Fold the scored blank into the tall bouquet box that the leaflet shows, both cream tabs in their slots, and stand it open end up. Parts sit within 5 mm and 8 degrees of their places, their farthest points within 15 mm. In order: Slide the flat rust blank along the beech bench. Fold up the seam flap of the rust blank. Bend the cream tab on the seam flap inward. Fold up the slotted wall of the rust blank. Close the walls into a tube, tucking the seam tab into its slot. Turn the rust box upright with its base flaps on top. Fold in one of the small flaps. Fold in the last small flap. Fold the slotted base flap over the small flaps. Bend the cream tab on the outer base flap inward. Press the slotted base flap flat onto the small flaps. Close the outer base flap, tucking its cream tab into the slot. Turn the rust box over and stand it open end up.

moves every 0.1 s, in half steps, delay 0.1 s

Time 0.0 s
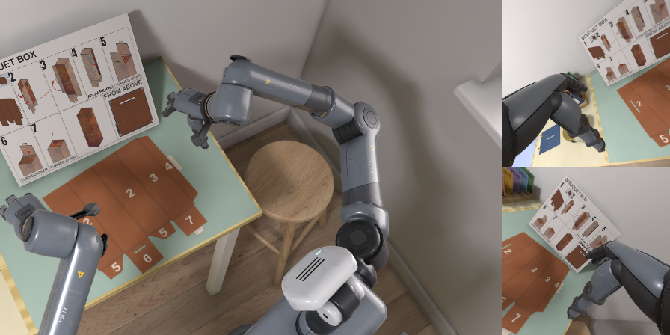C562 R501798427500600499429500570096t517487622i529606624m506607625r482607621e598787430 L431794362501600501570500429096t517513622i529394623m506393625r482393621e449788263

hold
R500496500 L500496500
R500486500e500486500 L500486500e500486500
R501474499e500472500 L500474500e500472500
R501462499e500460500 L501460499e500458497
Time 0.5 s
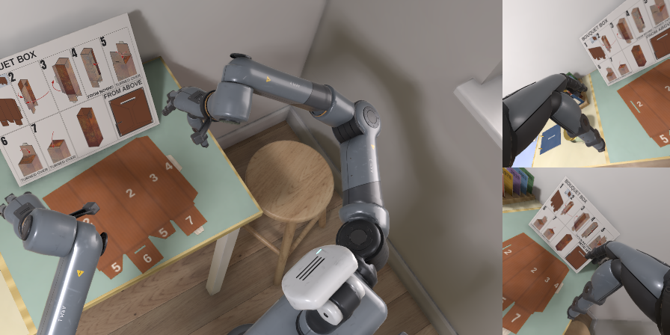C562 R501796427500600499429500570096t517487622i529606624m506607625r482607621e598785430 L431792362501600500570500429096t517513622i529394623m506393625r482393621e449787263

R501452499e500454500 L501452499e500454500
R500442500e497450500 L501444499e499452504
R500446500e497450500 L500446500e499454504
R500452500e500454500 L500452500e500454503
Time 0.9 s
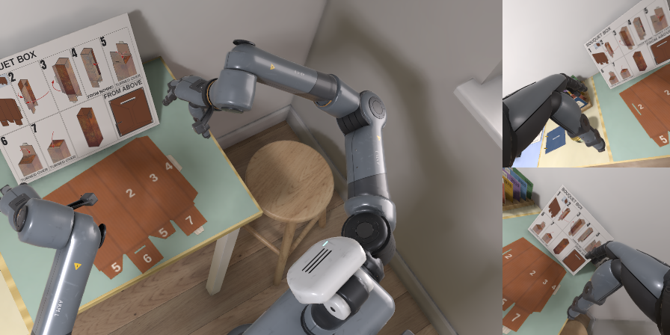C562 R501784427500600499429500570096t517487622i529606624m506607625r482607621e598775430 L431781362501600501570500429096t517513622i529394623m506393625r482393621e449777263

R500458500e500458500 L500458500e500456500
R500456500e500456500 L500456500e500456500
R500456500e500456500 L500456500e500454500
R500456500e500456500 L500456500e500454500
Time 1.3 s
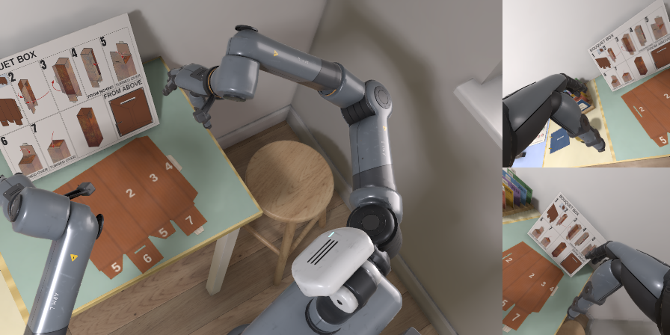C562 R501774427500600499429500570096t517487622i529606624m506607625r482607621e598765430 L431771362501600501570500429096t517513622i529394623m506393625r482393621e449768263

R500458500e500456500 L500456500e500456500
R500456500e500454500 L501454501e500456500
R500460500e501458499 L501460499e499458499
R501468499e503464500 L501468499e501462496
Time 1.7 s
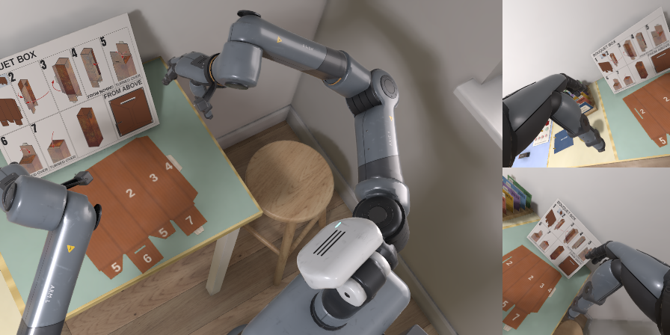C562 R501765427500600499429500570096t517487622i529606624m506607625r482607621e598755430 L431761362501600501570500429096t517513622i529394623m506393625r482393621e449757263

R501482499e503476500 L500482500e500474494
hold
hold
hold
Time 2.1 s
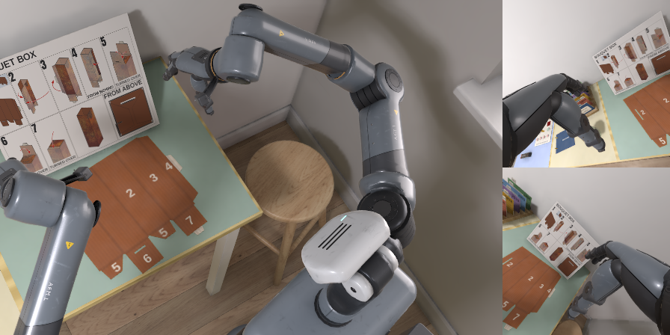C562 R501762427500600499429500570096t517487622i529606624m506607625r482607621e598750430 L432758362501600501570500429096t517513622i529394623m506393625r482393621e449752262

hold
hold
B499500497
B493500485
